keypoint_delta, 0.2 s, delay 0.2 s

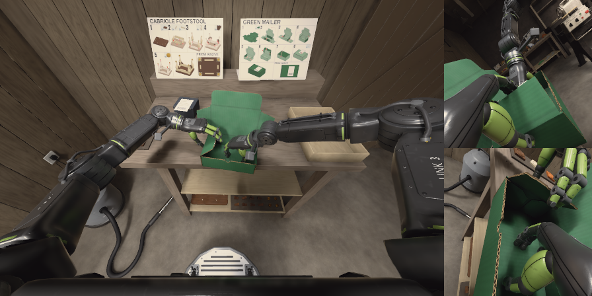R 60 531 407, 1 100 2, -85 0 53, 57, tips 15 10 125, 23 82 125, 6 82 125, -10 40 66, -21 39 60. L -49 457 433, 55 83 -8, -82 56 13, 80, tips 14 0 124, 23 -99 125, 6 -92 125, -10 -43 57, -22 -41 52. Base. Head 0 49. Camera 1409, 0 75 66, 100 0 0

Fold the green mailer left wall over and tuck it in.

R502512500488499507513500491t499510500i501497500m500501500r500500500l500500499 L483503504527499496529456495t502510500i500499501m500491501r500501507l500501505 B500500500 E500499
